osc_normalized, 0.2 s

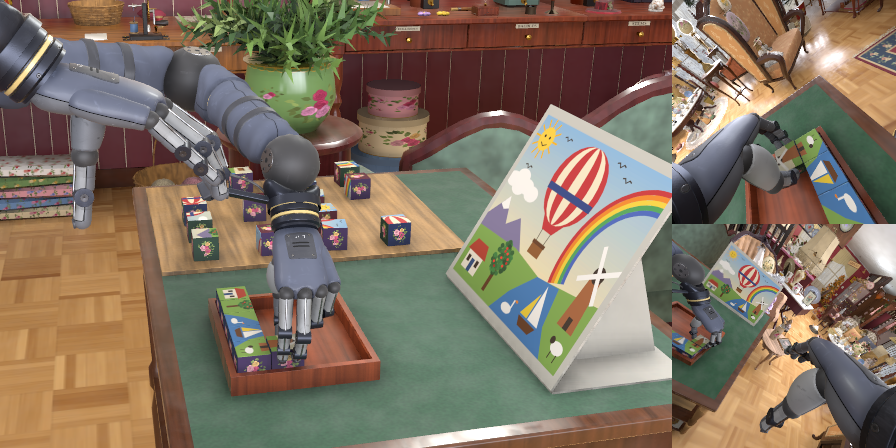R 444 -195 313, 20 6 -98, 93 32 21, 96, tips 15 -12 123, 21 106 124, 4 106 125, -13 107 122, -28 104 102. L 530 52 49, -5 -4 -100, -33 94 -2, 36, tips 16 -19 124, 24 -70 126, 7 -70 125, -10 -43 56, -22 -42 50. Camera 670 -951 578, -8 93 -35, 100 9 2

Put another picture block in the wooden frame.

[0.000, 0.000, 0.000, 0.000, 0.000, 0.000, -1.00, 0.000, 0.000, 0.000, 0.000, 0.000, 0.000, 0.000, 0.000, 0.000, 0.000, 0.000, 0.000, 0.000, 0.000, 0.000, -0.007, -0.003, -0.014, 0.000, 0.000, 0.000, 0.57, 0.000, 0.000, 0.000, 0.000, 0.000, 0.000, 0.000, 0.000, 0.000, 0.000, 0.000, 0.000, 0.000, 0.000, 0.000]
